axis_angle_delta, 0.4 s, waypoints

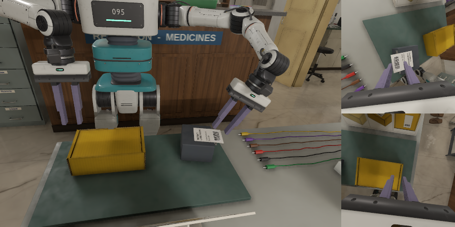R 552 -111 982, 14 1 -99, 6 -100 0, 30. L 529 365 924, -3 -43 -90, -14 -89 43, 40. Base. Camera 1079 102 1329, -84 12 -53, 11 99 5

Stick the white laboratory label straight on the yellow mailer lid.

right position: 0.0 0.0 0.0; rotation: -0.51 0.84 -0.18 0.9
left position: 0.5 2.3 -3.0; rotation: -0.34 0.79 -0.51 2.7
base: 0.0 0.0 0.0
